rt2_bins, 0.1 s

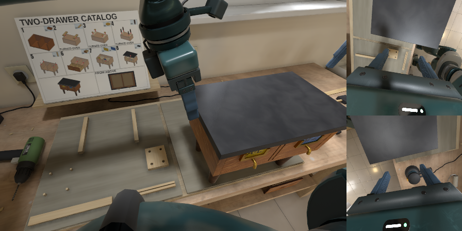R 350 -530 333, 2 21 -98, 100 0 2, 80. L 349 -105 335, 2 -26 -97, -100 0 -2, 80. Base. Head -14 45. Camera 108 -20 540, 69 -17 -71, -24 -97 0

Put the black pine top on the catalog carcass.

1 128 128 128 128 128 128 70 128 128 128 128 128 128 70 128 128 128 128 128
